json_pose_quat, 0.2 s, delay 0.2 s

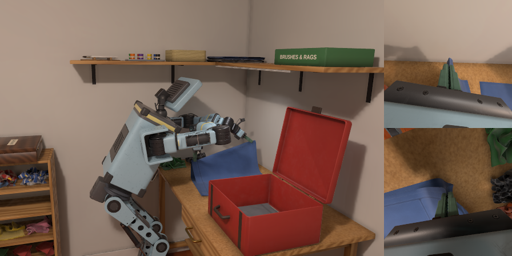R 353 39 128, 2 19 -98, 7 98 19, 3. L 774 102 212, 80 -13 -59, -16 -99 0, 2. Base. Camera -240 -1922 767, 27 94 -21, 96 -28 2
{"right": {"position": [0.353, 0.039, 0.128], "rotation": [0.005, 0.035, 0.995, 0.095], "gripper": 0.003}, "left": {"position": [0.774, 0.102, 0.212], "rotation": [0.039, 0.889, -0.072, 0.451], "gripper": 0.002}, "base": [0.000, 0.000, 0.000]}

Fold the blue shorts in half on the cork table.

{"right": {"position": [0.351, 0.007, 0.152], "rotation": [0.005, 0.033, 0.992, 0.122], "gripper": 0.006}, "left": {"position": [0.771, 0.045, 0.256], "rotation": [0.050, 0.883, -0.094, 0.457], "gripper": 0.000}}
